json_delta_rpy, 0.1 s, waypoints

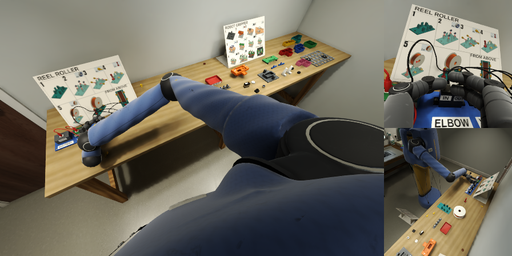R 832 182 917, 98 -16 -8, -15 -98 13, 3, tips 0 -13 157, 15 9 158, -15 16 162. Base. Camera 119 -38 1555, 50 -29 -82, -50 -87 0

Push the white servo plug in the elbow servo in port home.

{"arm": {"position": {"x": -0.1, "y": 0.2, "z": -2.4}, "rotation": {"roll": -0.1, "pitch": 0.0, "yaw": -0.5}, "grip": 0.07, "thumb": {"thumb_x": 0.0, "thumb_y": -6.2, "thumb_z": 0.8}, "index": {"index_x": 0.0, "index_y": 5.7, "index_z": 0.5}, "middle": {"middle_x": 0.0, "middle_y": 3.9, "middle_z": -0.4}}}
